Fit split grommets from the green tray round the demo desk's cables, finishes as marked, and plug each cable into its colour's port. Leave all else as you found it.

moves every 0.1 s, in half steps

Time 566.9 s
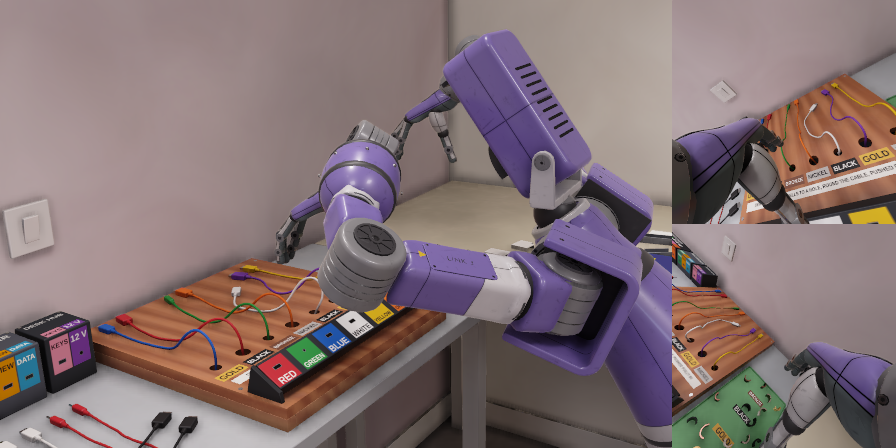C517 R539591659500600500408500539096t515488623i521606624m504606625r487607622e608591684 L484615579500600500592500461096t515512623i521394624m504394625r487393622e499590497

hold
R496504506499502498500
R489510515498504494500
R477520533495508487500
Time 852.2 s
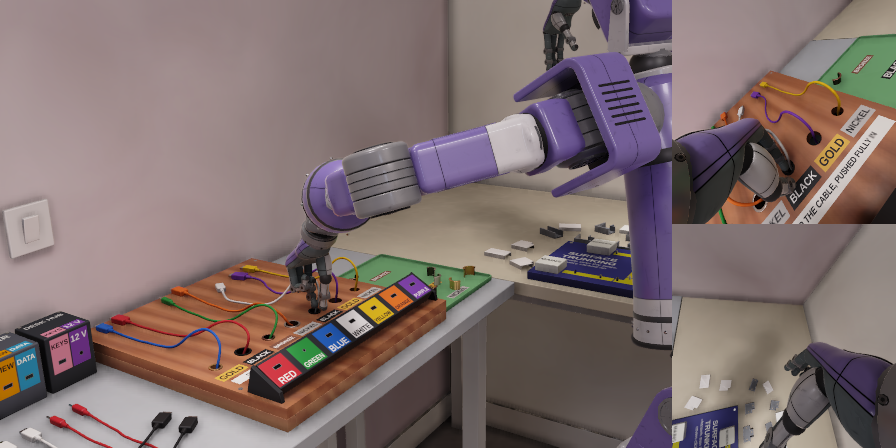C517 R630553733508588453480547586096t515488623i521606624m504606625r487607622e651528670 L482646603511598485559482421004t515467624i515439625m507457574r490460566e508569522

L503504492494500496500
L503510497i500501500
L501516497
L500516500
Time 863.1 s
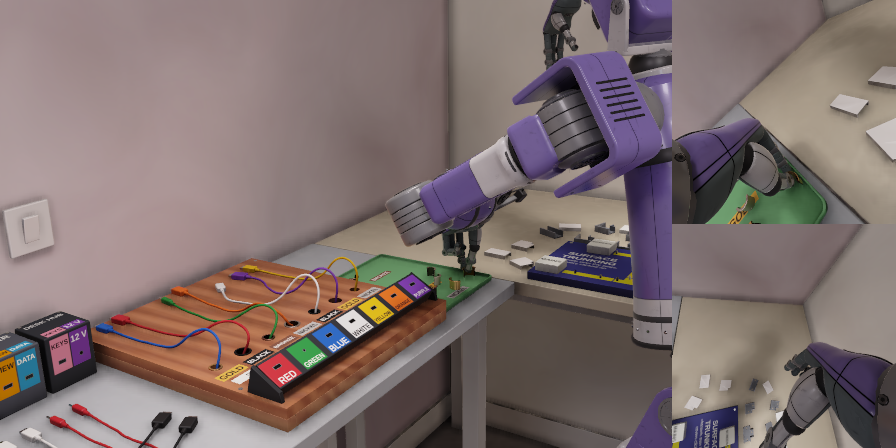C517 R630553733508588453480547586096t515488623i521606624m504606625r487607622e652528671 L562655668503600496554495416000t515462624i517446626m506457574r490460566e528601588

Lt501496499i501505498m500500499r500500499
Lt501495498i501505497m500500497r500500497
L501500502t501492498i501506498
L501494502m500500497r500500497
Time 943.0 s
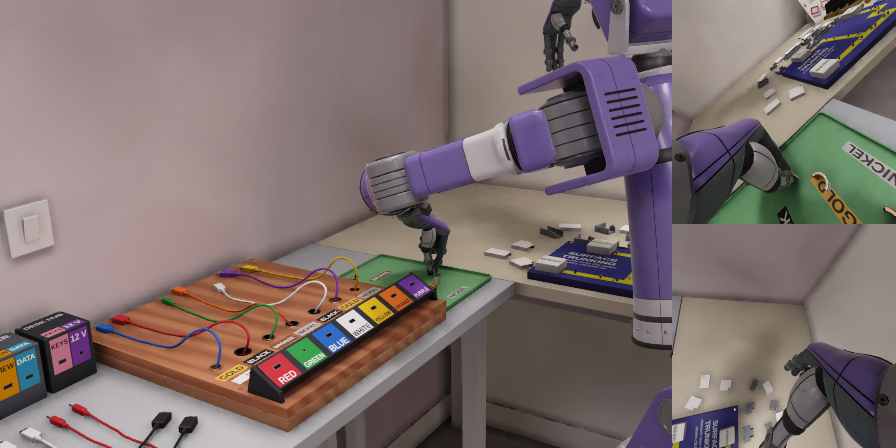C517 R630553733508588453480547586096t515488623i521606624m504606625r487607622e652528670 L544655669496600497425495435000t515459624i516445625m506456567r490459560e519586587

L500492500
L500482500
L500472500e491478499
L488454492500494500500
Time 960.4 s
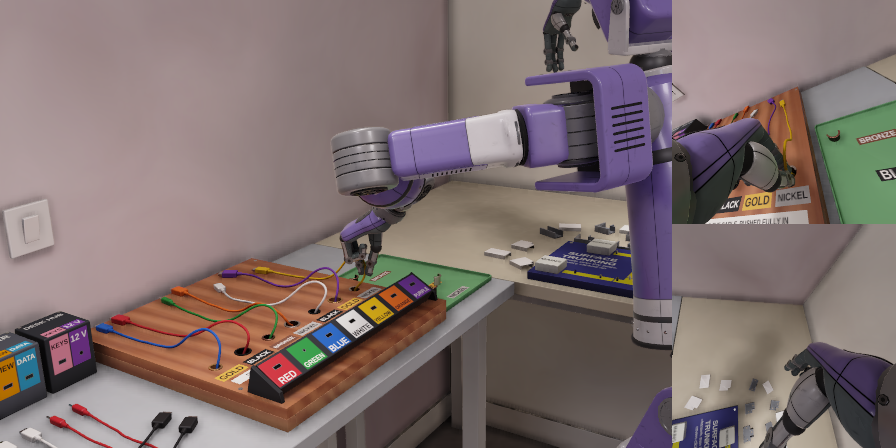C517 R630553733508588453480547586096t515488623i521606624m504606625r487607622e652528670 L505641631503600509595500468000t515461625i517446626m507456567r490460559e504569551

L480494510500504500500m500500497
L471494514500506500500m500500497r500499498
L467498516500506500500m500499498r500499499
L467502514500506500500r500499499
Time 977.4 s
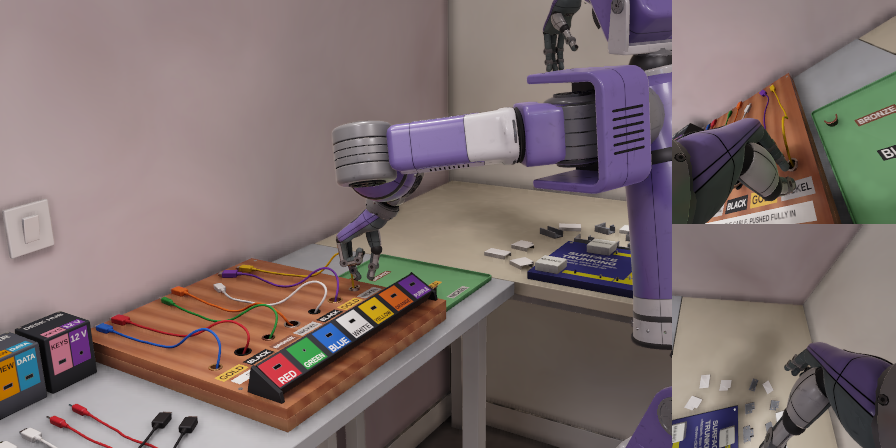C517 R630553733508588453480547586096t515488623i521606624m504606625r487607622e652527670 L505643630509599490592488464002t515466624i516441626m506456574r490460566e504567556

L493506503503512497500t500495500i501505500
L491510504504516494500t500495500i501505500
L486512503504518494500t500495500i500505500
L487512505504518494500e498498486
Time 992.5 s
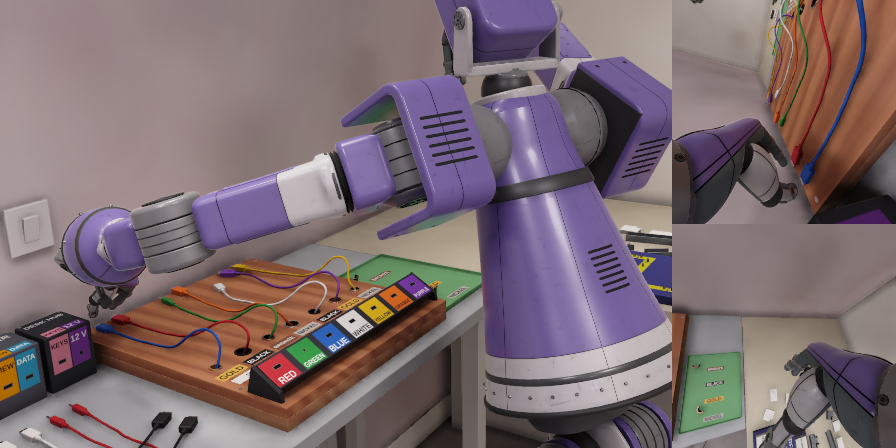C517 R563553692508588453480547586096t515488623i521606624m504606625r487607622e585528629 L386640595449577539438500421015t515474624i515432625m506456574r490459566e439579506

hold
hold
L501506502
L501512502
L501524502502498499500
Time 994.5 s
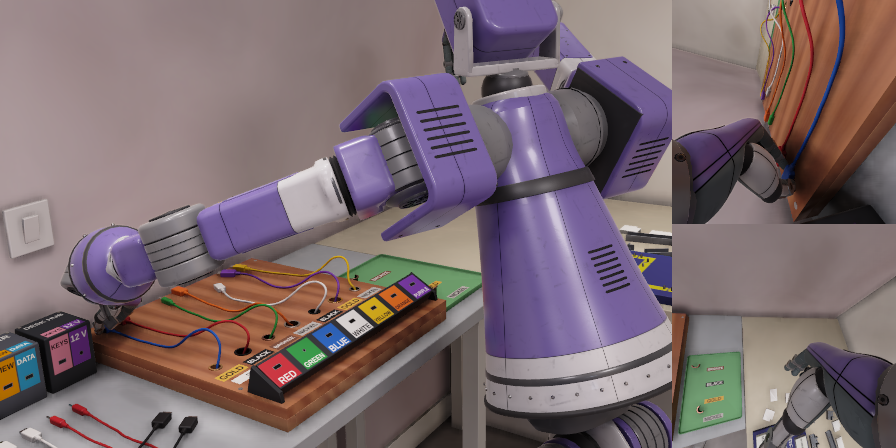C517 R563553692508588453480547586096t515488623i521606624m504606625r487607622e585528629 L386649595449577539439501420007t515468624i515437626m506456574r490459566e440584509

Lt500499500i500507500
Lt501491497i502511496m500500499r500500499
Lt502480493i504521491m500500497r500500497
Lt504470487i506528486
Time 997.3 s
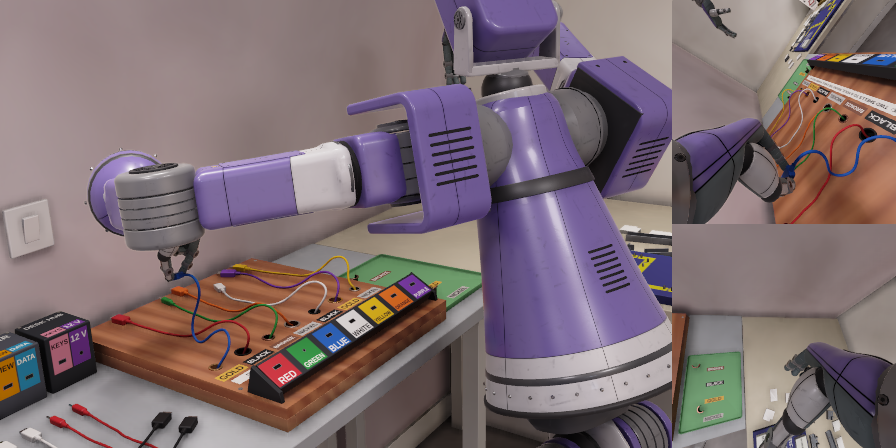C517 R563553692508588453480547586096t515488623i521606624m504606625r487607622e585528629 L427618578481596521436504423004t515467624i516440625m507455563r490457555e440563483

L622480454475506461500t504472488i505528487
L621484457476504462500
L624486455475504461500
L622486454475504461500
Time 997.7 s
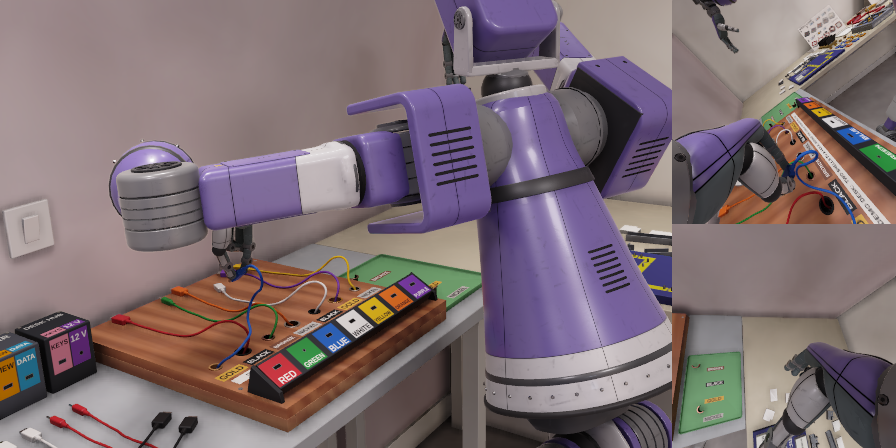C517 R563553692508588453480547586096t515488623i521606624m504606625r487607622e585527629 L454615567508600504436508424004t515466624i517440625m507455563r490457555e442562477

L624488453475504461500
L622494454477504464500
L617502458478504468500
L601524462484502476500
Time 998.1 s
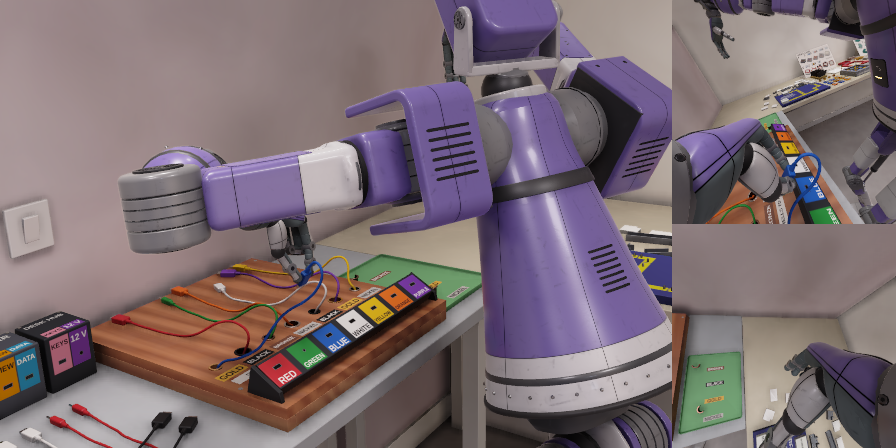C517 R563553692508588453480547586096t515488623i521606624m504606625r487607622e585527629 L480614557531594487436510424004t515466624i517440625m507455563r490457555e443562474

L577546472492500486500
L553562482t504475490i504525488
L531566496t504474489i504527487
L508562510t505472488i505528487
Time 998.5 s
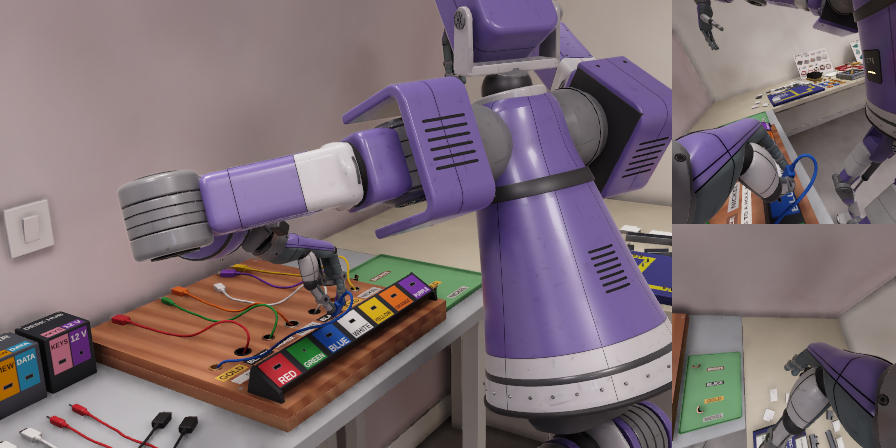C517 R563553691508588453480547586096t515488623i521606624m504606625r487607622e585527629 L490627554535593485437511424004t515467624i516440625m507455563r490457555e443564475

L492548518e485514532
L490530517t504475490i504525489e489506526
L496514510t504473489i505527488
L500506504t503475490i504525489
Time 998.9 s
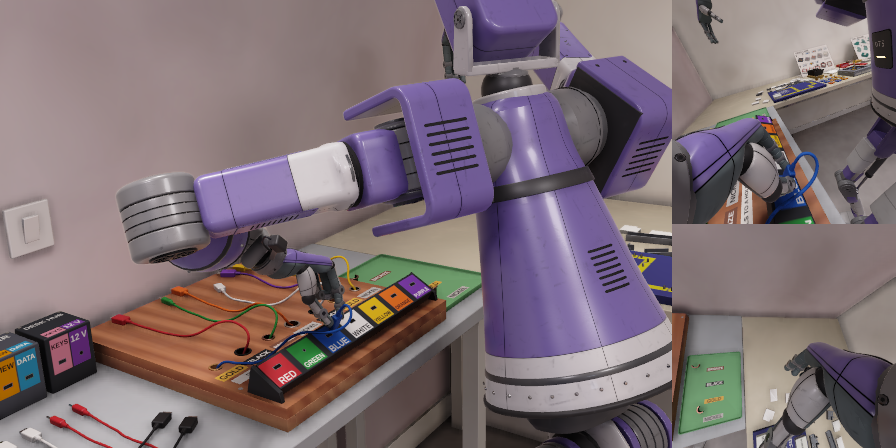C517 R563553692508588453480547586096t515488623i521606624m504606625r487607622e585528629 L489633557535593485437511423004t515466624i516440626m507455563r490457555e441566480

Lt502483494i502517493m500500499
L500500500t502488496i501513495
hold
hold
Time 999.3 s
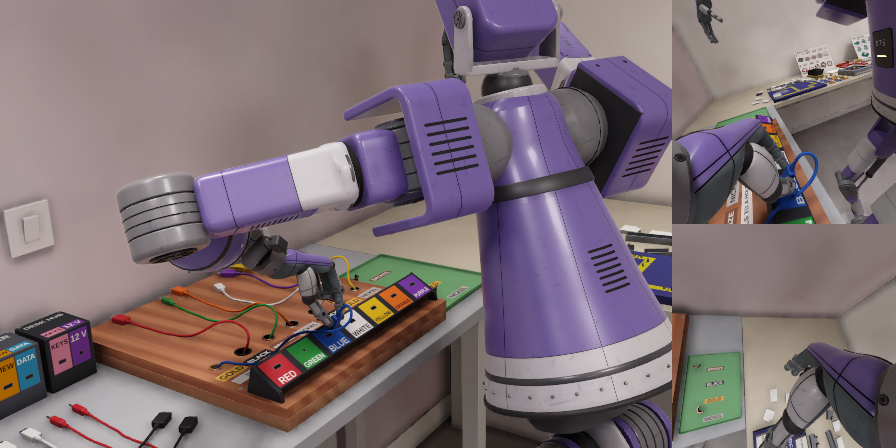C517 R563553692508588453480547586096t515488623i521606624m504606625r487607622e585527629 L489633557535593485437511423005t516467624i516440625m507455562r490457555e441567480

L500500500498500501500m500500501
L499504503492496506500
L499508507484490509500
L499510507488492507500
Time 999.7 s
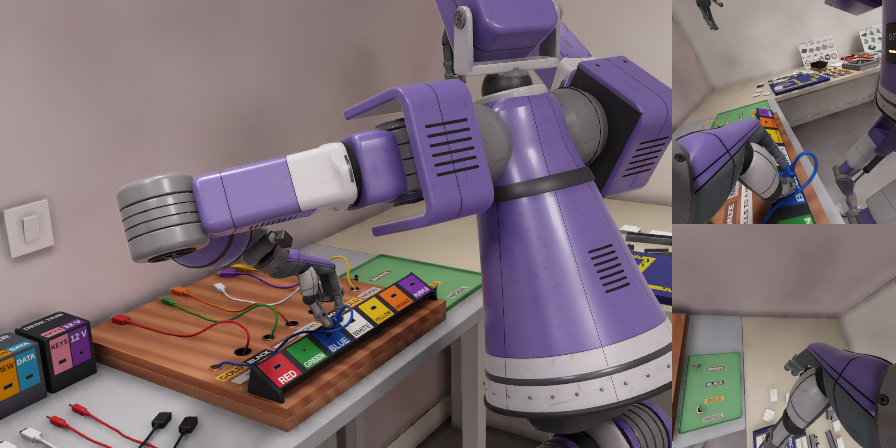C517 R563553692508588453480547586096t515488623i521606624m504606625r487607622e585527629 L489634558532593480440503420005t516467624i516440625m507455563r490457555e441567482

L498510505
L494510502502504499500
L494510500505508496500
L492510501505508496500t502485496i502515495
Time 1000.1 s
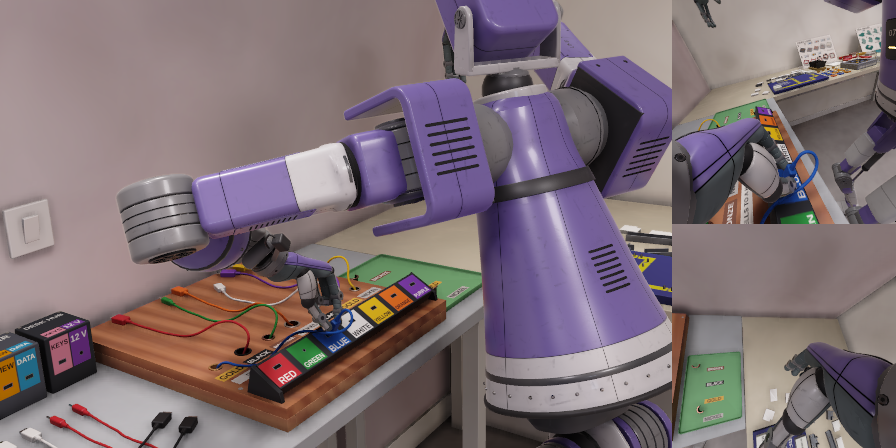C517 R563553691508588453480547586096t515488623i521606624m504606625r487607622e585527629 L488636558532592480437505422005t517467624i516440625m507455563r490457555e440568484

L493512503505506496500t501482494i502518493
L493514503506504498500t500479493i503522492
L492514501504502498500t501477491i505524490
L494510500502502499500t501474489i505527488
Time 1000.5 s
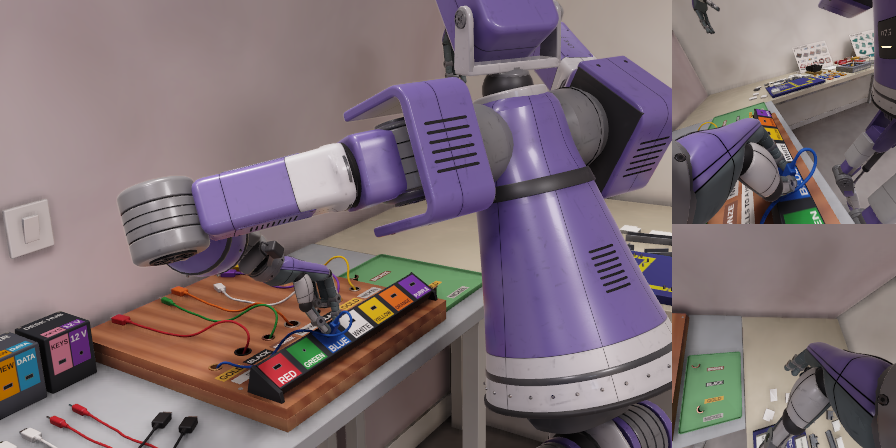C517 R564553691508588453480547586096t515488623i521606624m504606625r487607622e585527629 L487637559534592481435508424004t518466624i515439625m507455563r490457555e440569484

L500500500500500500500t501473488i506529486
hold
hold
Lt501472488
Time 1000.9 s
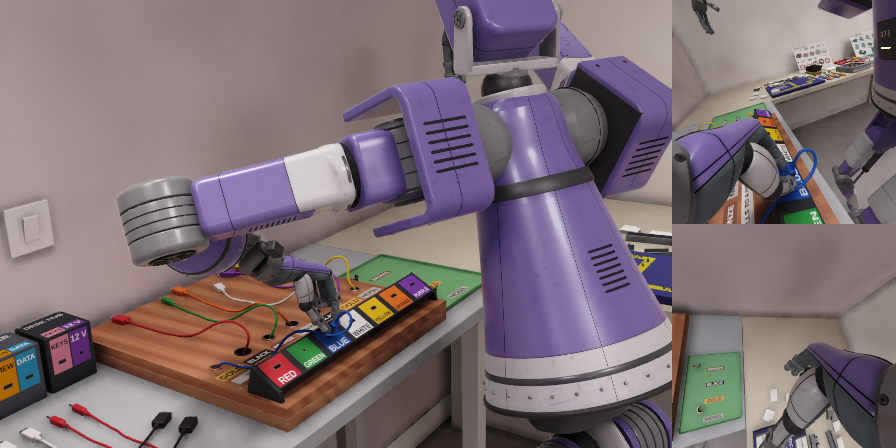C517 R563553692508588453480547586096t515488623i521606624m504606625r487607622e585527629 L487637559534592481435508424004t518466624i516440625m507455563r490457555e440569484

hold
hold
L497504499502500499500
L496508500
hold
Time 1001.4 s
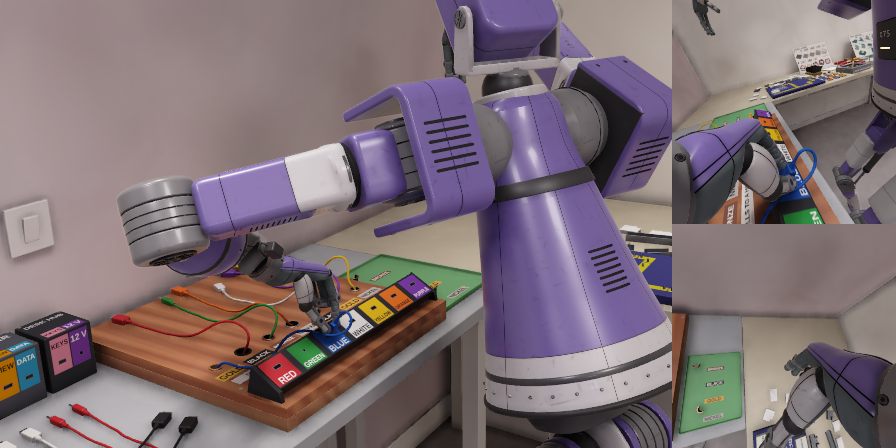C517 R563553692508588453480547586096t515488623i521606624m504606625r487607622e585527629 L487637559534592482435509424004t518466624i516440625m507455563r490457555e440569484

hold
hold
L498504501497496503500t500475490i505526489m500500501r500500501
L500502500495492504500t499488496i503514495m500500502r500502505
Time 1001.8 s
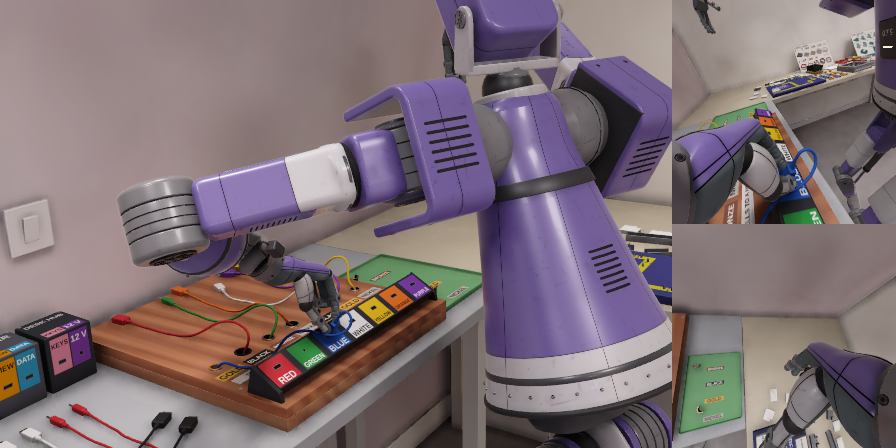C517 R563553692508588453480547586096t515488623i521606624m504606625r487607622e585527629 L487637559533592481436507423004t517466624i516440625m507455563r490457556e440569484

L500500500497494503500t498503499i500498499m500500506r500500507
L500502500t498508500i499493500m500501506r500502508
Lt498508501i499492500r500502506
L500498500t498507501m499500502
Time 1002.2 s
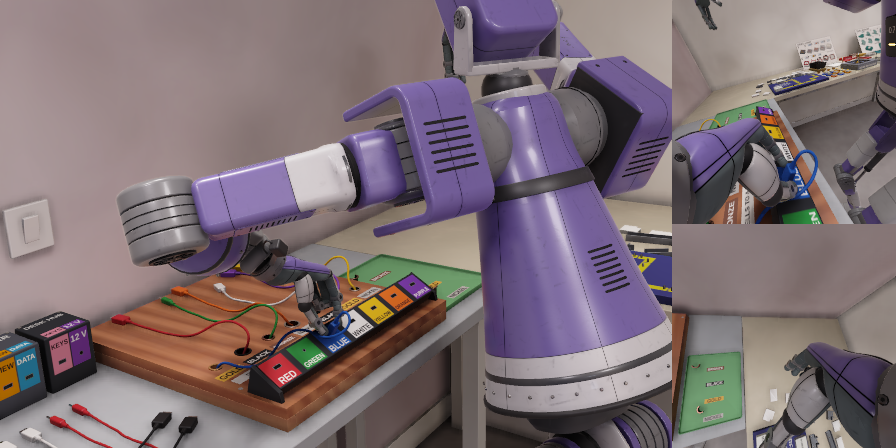C517 R563553692508588453480547586096t515488623i521606624m504606625r487607622e585527629 L487637559533593481438506422015t516473624i515432625m507456569r490460565e440568484

L496492502t499503500i500499500m499500502
L493484503498500501500m500500502
L490470506t500499500m500500502
L487460510m500500502
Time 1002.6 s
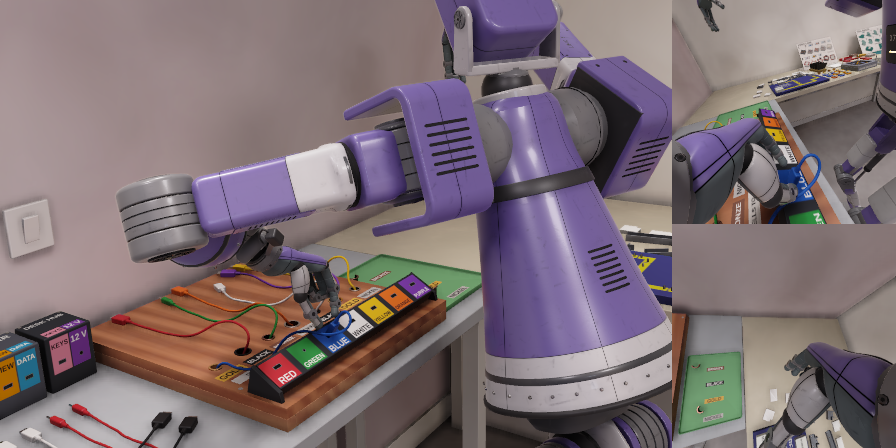C517 R563553692508588453480547586096t515488623i521606624m504606625r487607622e585527629 L486632560532593480438505422016t515475624i515432625m506456572r490460566e440567483

L488464507m500500502
L491476504m500500502
L496490502
hold
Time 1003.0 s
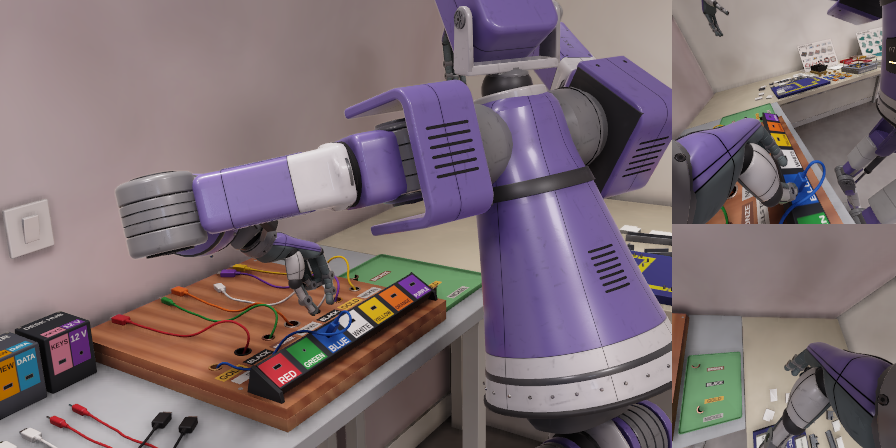C517 R563553692508588453480547586096t515488623i521606624m504606625r487607622e585527629 L484628560532593480438505422015t515474624i515432625m506456574r490460566e440566483

hold
L493490503503500501500t500502500i500499500
L483476507504498505500
L469456515506498508500t500501500
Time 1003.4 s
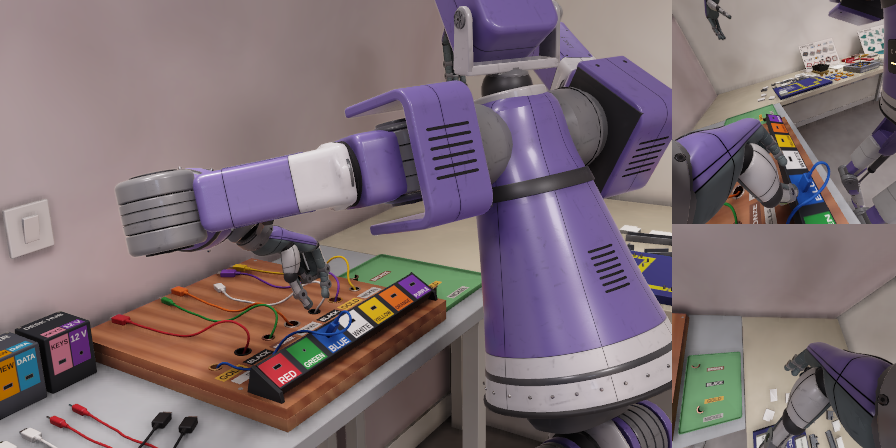C517 R563553692508588453480547586096t515488623i521606624m504606625r487607622e585527629 L481625562530594483438505422017t515476624i515431625m506456574r490460566e440565482

L453442522510500513500
L425446533515500522500
L405464542521498530500
L392488549525496535500
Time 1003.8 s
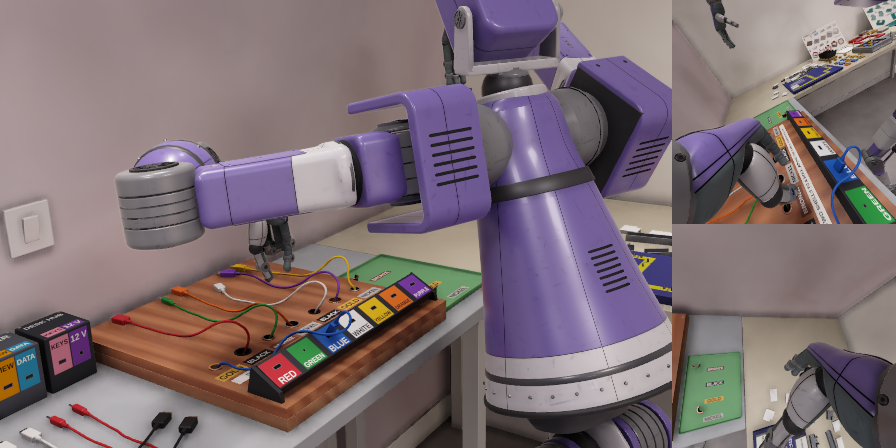C517 R563553692508588453480547586096t515488623i521606624m504606625r487607622e585527629 L464615570513599495438505422017t515476624i515431625m506456574r490460566e440563482

L387504551526496537500
L387512551527498539500
L389512550525498539500e493498514
L389514550525496539500e495500519
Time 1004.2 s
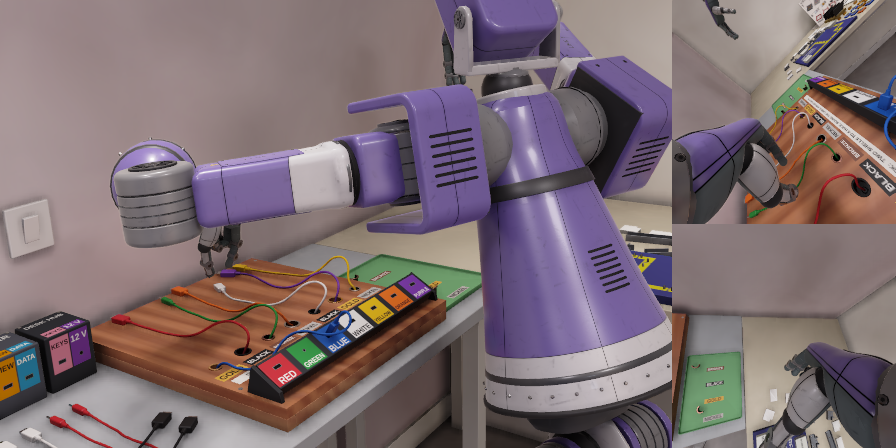C517 R563553692508588453480547586096t515488623i521606624m504606625r487607622e585527629 L438617582485598515439503421017t515476624i515431625m506456574r490460566e439563485

L385516552527496539500e494506522
L394526546523496534500
L401534543519496529500
L409544542517496525500
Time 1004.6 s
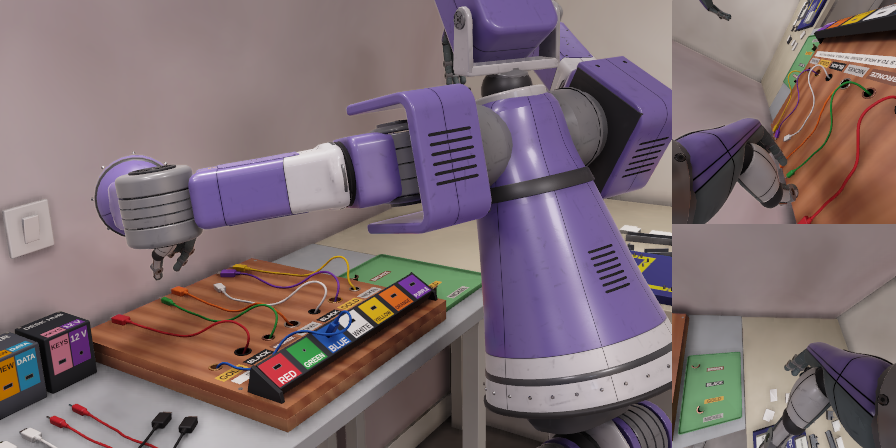C517 R563553692508588453480547586096t515488623i521606624m504606625r487607622e585527629 L415623593463588529441501420017t515476624i515431625m506456574r490460566e438566491

L420552537513498521500
L426556535511498517500
L428556534511498515500
L434554529508498514500
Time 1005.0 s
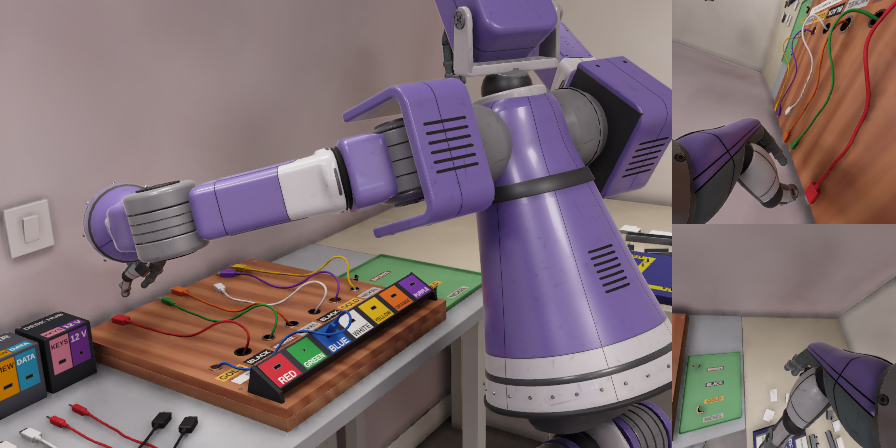C517 R563553692508588453480547586096t515488623i521606624m504606625r487607622e585527629 L398633600453581535441501419017t515476624i515431625m506456574r490460566e438573501

L443548525507498512500
L458538519506498510500
L475522513
L489510505
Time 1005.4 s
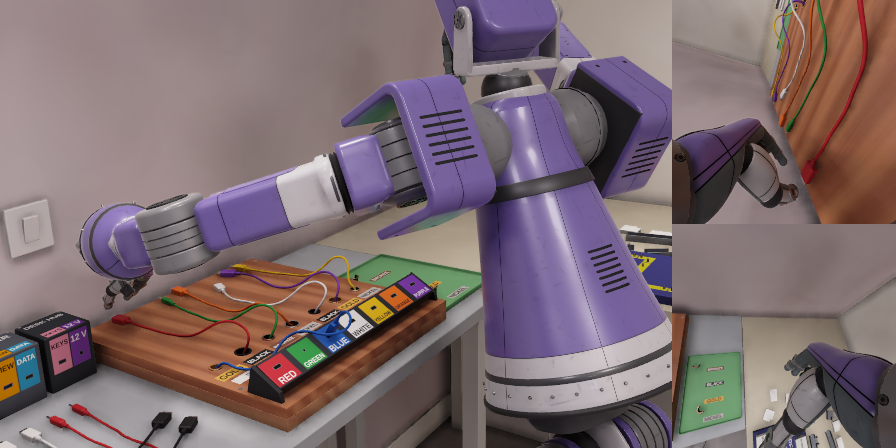C517 R563553692508588453480547586096t515488623i521606624m504606625r487607622e585527629 L390640604448577537442501419017t515476624i515431625m506456574r490460566e439581510

L498504501
L500502500
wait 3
L500506500501498502500
L500512500
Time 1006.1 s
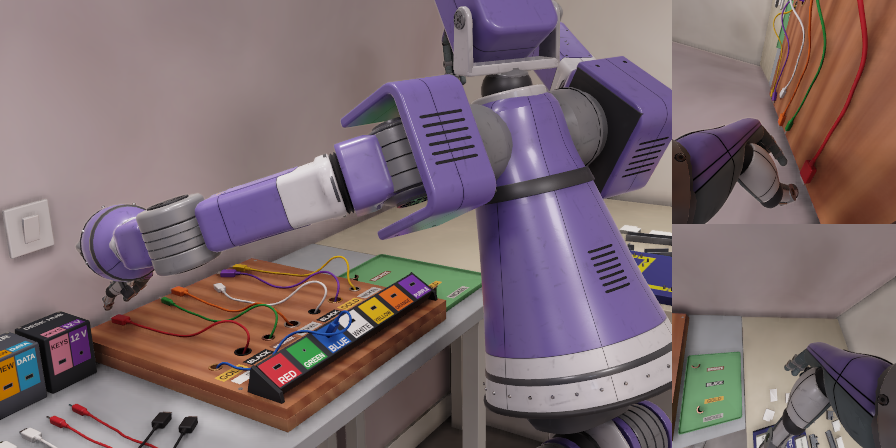C517 R563553692508588453480547586096t515488623i521606624m504606625r487607622e585527629 L390640604448577537443500418017t515476624i515431625m506456574r490460566e439581511

L502524499500496500500e502502506
L501530502500494500500e504506509
L501530502
L503528501
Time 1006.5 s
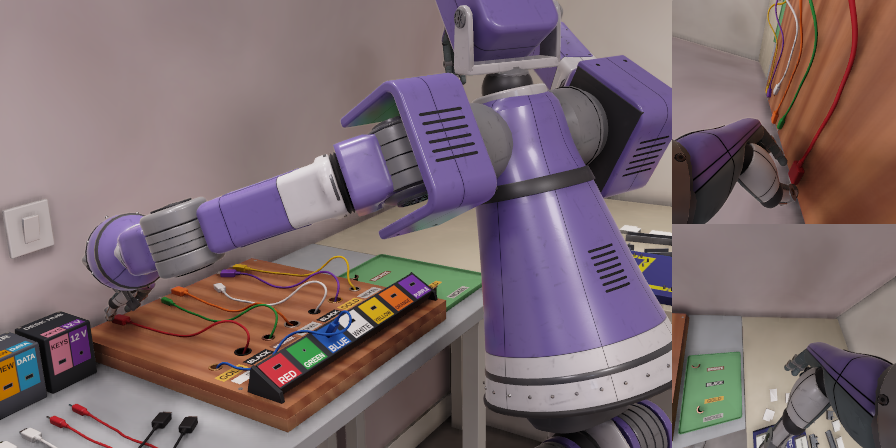C517 R563553692508588453480547586096t515488623i521606624m504606625r487607622e585527629 L390646605446577536445500416017t515476624i515431625m506456574r490460566e440583512

L500516500
L500508500
L500504500
hold
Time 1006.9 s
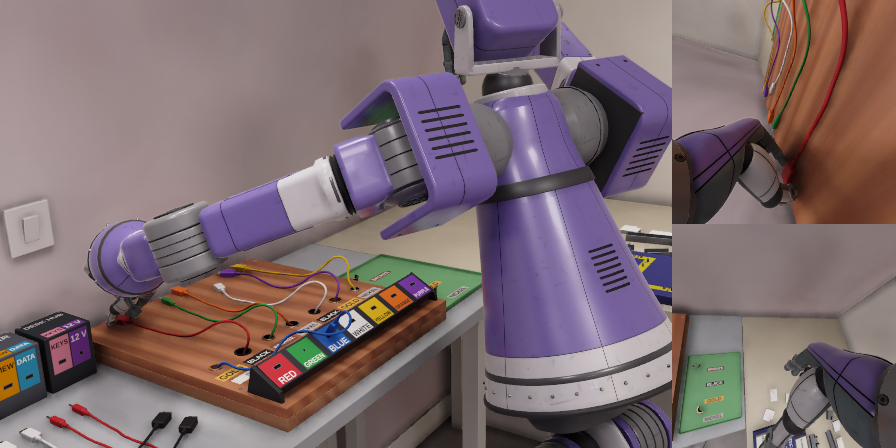C517 R563553692508588453480547586096t515488623i521606624m504606625r487607622e585527629 L390649605446576536445500416017t515476624i515431625m506456574r490460566e441585513

hold
Lt500495500i499504500
hold
Lt501495500i500505500
Lt501495500i501505500
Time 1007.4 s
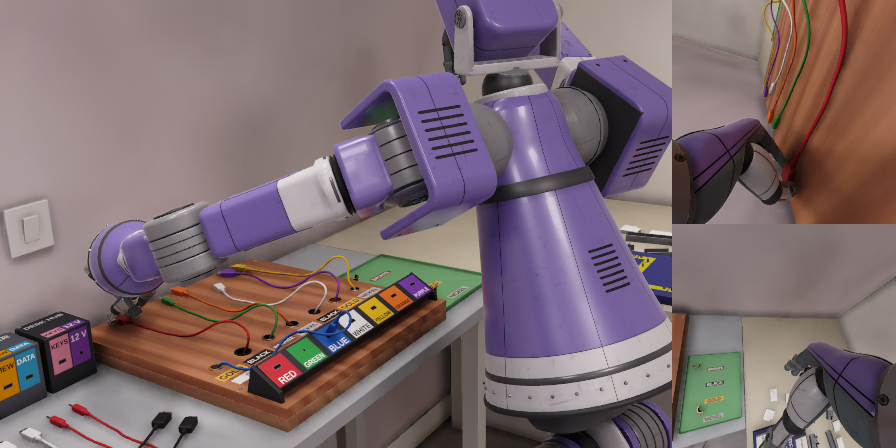C517 R563553692508588453480547586096t515488623i521606624m504606625r487607622e585527629 L390649605446576536445500416011t514471624i515434626m506456574r490460566e441585513

Li501506500
Lt501496500i501506500
Lt500499499i500503499
Lt501488497i502513496m500500499r500499499
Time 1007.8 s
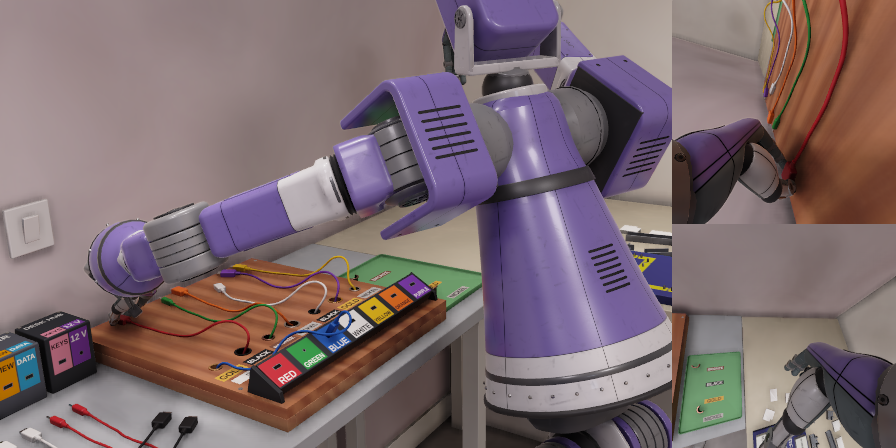C517 R563553692508588453480547586096t515488623i521606624m504606625r487607622e585527629 L390649605446576536445500416008t515469624i515437626m506456574r490460565e441585513

Lt503477492i504523491m500500497r500500497
Lt504471488i506529487r500500497
Lm500500497r500500497
Lt504472488i506529487m500500497r500500497
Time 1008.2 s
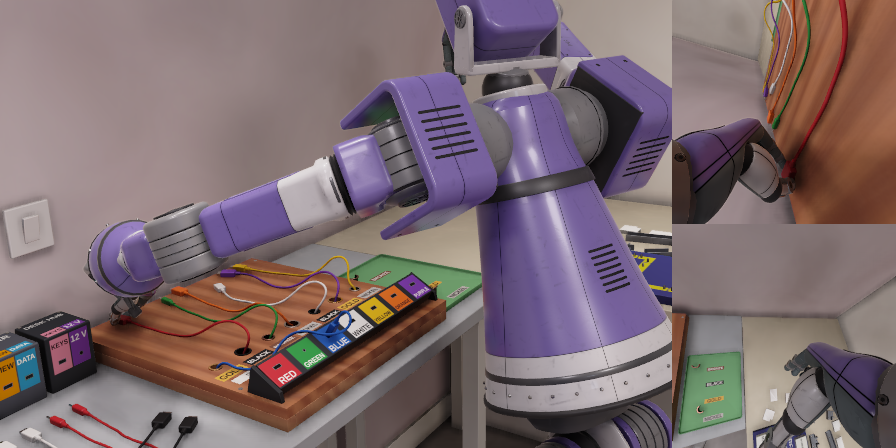C517 R563553692508588453480547586096t515488623i521606624m504606625r487607622e585527629 L390649605446576536445500416005t515467624i515438625m506456570r490460561e441585513

Lm500500497r500500497
Lm500500497r500499497
L500496500
L504488498m500500497r500499497
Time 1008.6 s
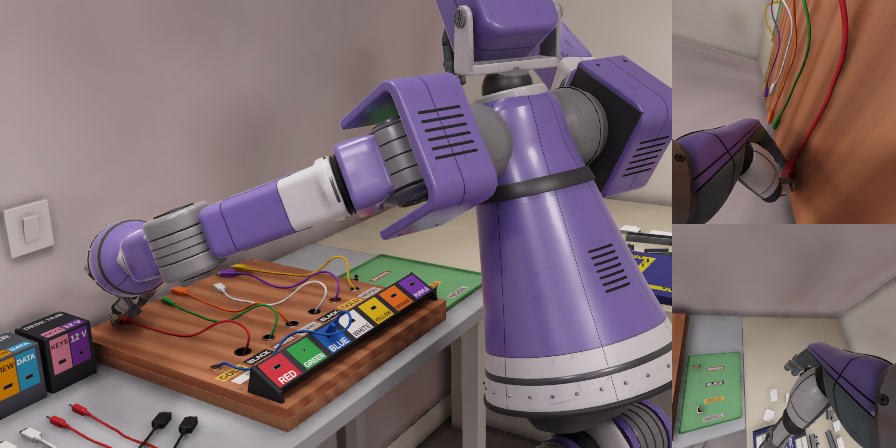C517 R563553692508588453480547586096t515488623i521606624m504606625r487607622e585527629 L390648604446577535445500416005t515467624i515438625m507456567r490459558e441584513

L505474496t502475490i505527488m500500497
L508458492t501484494i503519493m500500497r500499498
L510456492t501488496i503515495m500500497
L508468494i502515495m500499498r500499499
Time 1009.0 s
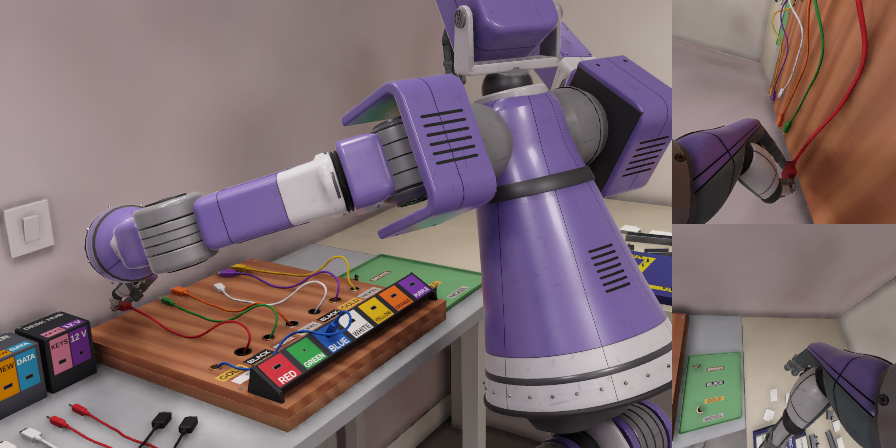C517 R563553691508588453480547586096t515488623i521606624m504606625r487607622e585527629 L392640603446576536445500416007t515468624i516438626m507455563r490458556e439579508

L505484496
L502492499
hold
hold
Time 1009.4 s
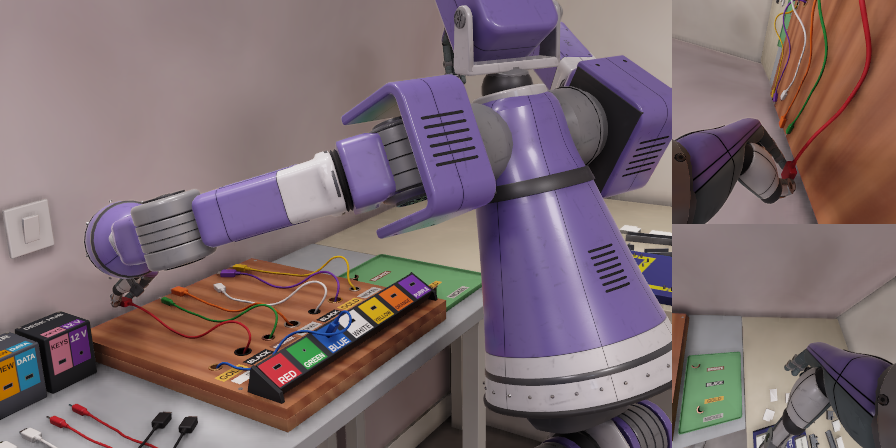C517 R563553692508588453480547586096t515488623i521606624m504606625r487607622e585527629 L393639603446576536445500416007t515468624i515438625m507455562r490457555e439578506

L508490492498500496500
L521478483495500493500
L541460468490500487500
L561444453488502481500e494448444
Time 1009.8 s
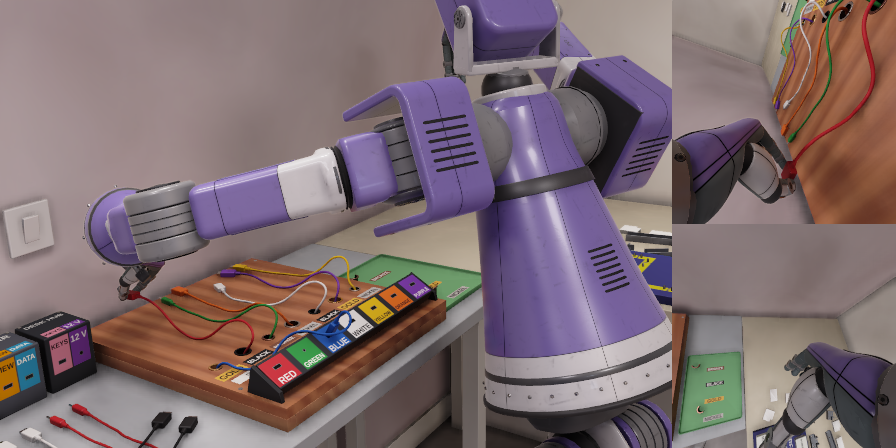C517 R563553692508588453480547586096t515488623i521606624m504606625r487607622e585527629 L399633598452582532445500416007t515468624i515438625m507455562r490457555e438573501

L573432442486502476500t502483495i503517494e500446433
L583432433482502473500t502480494i503520493
L589442428481502469500t503477492i504523491
L595456426479504465500t503475491i505525490
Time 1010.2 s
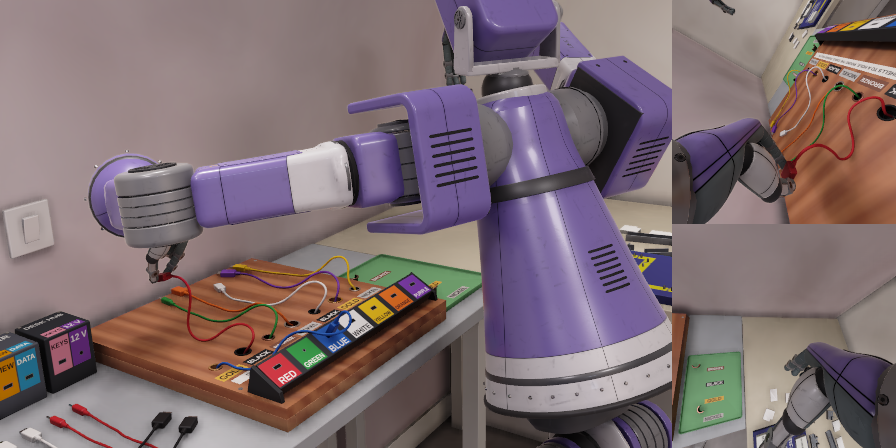C517 R563553691508588453480547586096t515488623i521606624m504606625r487607622e585527629 L418620582470593521444501417007t515468624i515438625m507455562r490457555e439564487

L598468423477504464500t503473489i505528488
L600480422476504462500t504471488i506529487
L598484423476502462500
L598486423476502462500
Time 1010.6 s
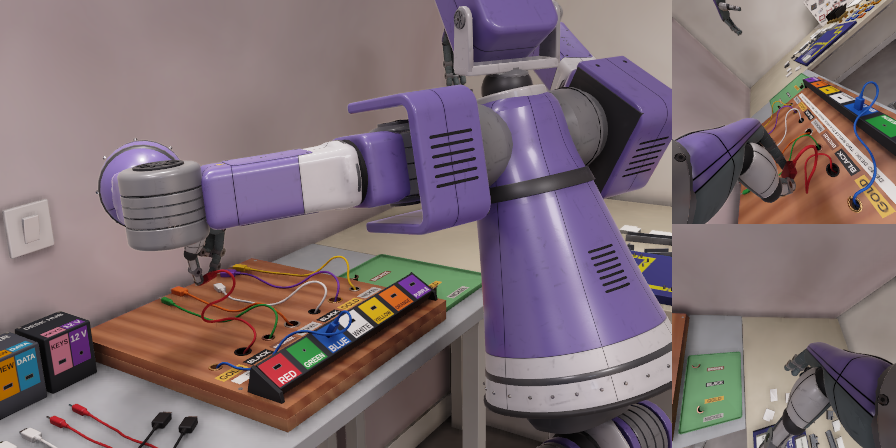C517 R563553692508588453480547586096t515488623i521606624m504606625r487607622e585527629 L440615565496600504443501418006t515468624i515438625m507455562r490457555e443561475

L600486422476504462500
L598488423476504462500
L600492422474504463500
L595500426477502466500
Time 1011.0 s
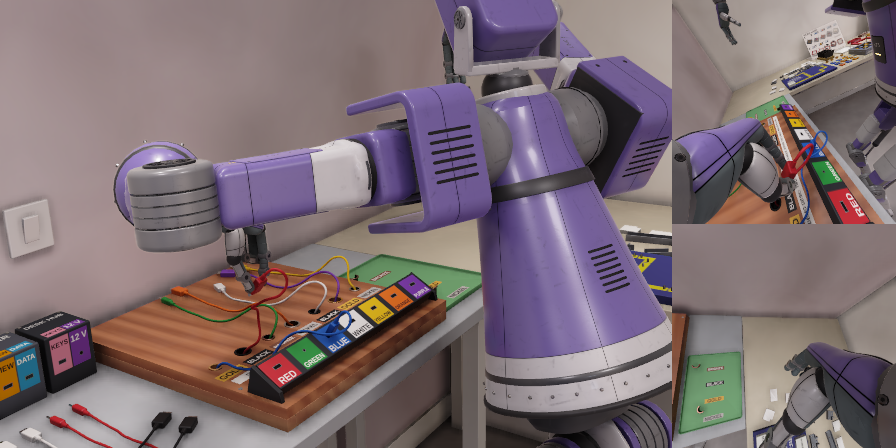C517 R563553692508588453480547586096t515488623i521606624m504606625r487607622e585527629 L462613547521597486441501419006t515468624i515438625m507455562r490457555e448558465

Re500498500 L585522434483502475500e525498461
L567544447489502485500
L546560459
L526568470498500496500t503475490i505526489
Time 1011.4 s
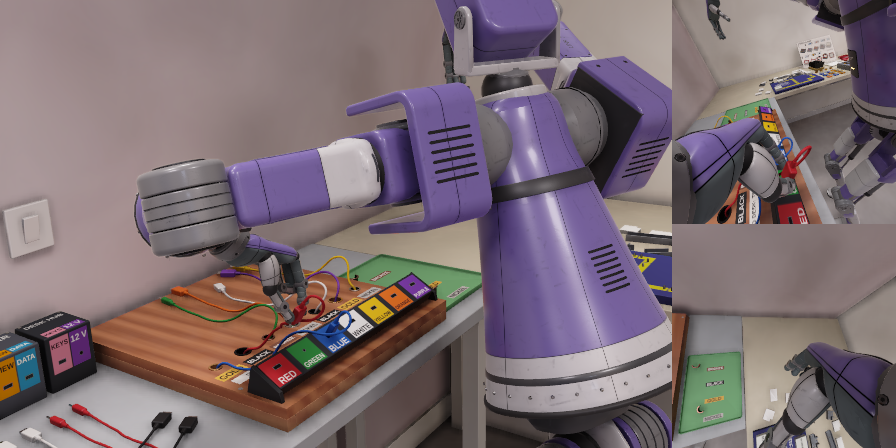C517 R563553691508588453480547586096t515488623i521606624m504606625r487607622e585527629 L475623536530593480441502419006t515468624i515438625m507455562r490457555e453558459

L500564485t503478492i504522491
L476554495t503475491i504525490
L469536489t503477492i504523491
L473518483t503480493i498522492
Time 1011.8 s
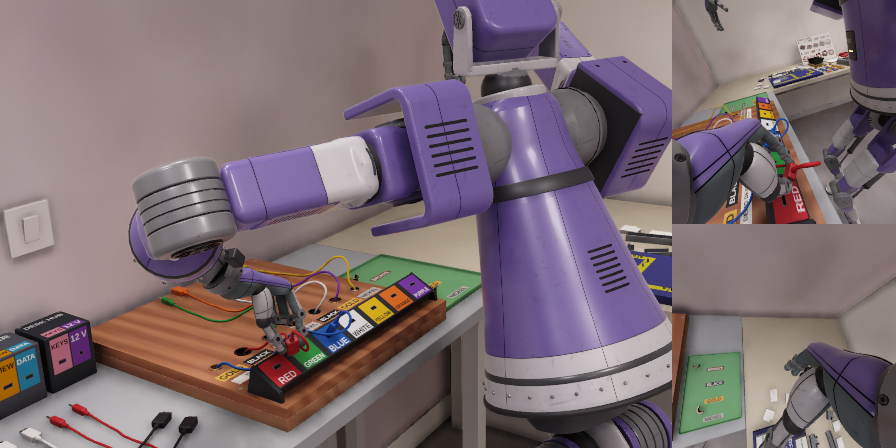C517 R563553692508588453480547586096t515488623i521606624m504606625r487607622e585527629 L471633533530593480441502419005t510466624i521438626m507455562r490457555e451558460

L481508484t506488496i493513495r500499500
L489504489i501516495
L493502494i502516495
Lt503485496
